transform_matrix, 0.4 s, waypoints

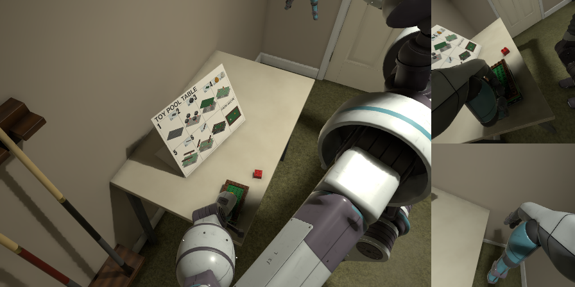R 603 -573 1112, 0 0 -100, 100 0 0, 119, tips 21 -14 152, 30 130 154, 6 130 155. L 333 293 778, 2 -2 -100, -36 93 -3, 0, tips 24 -44 133, 28 -68 135, 9 -55 80. Camera 47 690 1866, 39 -46 -80, -77 -64 0
right matrix: 0.000 1.000 -0.001 0.603 1.000 0.000 0.002 -0.573 0.002 -0.001 -1.000 1.112; gripper: 0.119; thumb: 0.021 -0.014 0.152; index: 0.030 0.130 0.154; middle: 0.006 0.130 0.155
left matrix: -0.931 -0.365 0.023 0.333 -0.365 0.931 -0.019 0.293 -0.014 -0.026 -1.000 0.778; gripper: 0.000; thumb: 0.024 -0.044 0.133; index: 0.028 -0.068 0.135; middle: 0.009 -0.055 0.080

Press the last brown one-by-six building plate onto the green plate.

right matrix: 0.002 1.000 -0.001 0.604 1.000 -0.002 0.001 -0.573 0.001 -0.001 -1.000 1.112; thumb: 0.021 -0.013 0.152
left matrix: -0.931 -0.365 0.021 0.333 -0.366 0.931 -0.018 0.294 -0.013 -0.024 -1.000 0.767; thumb: 0.025 -0.054 0.130; index: 0.029 -0.059 0.132
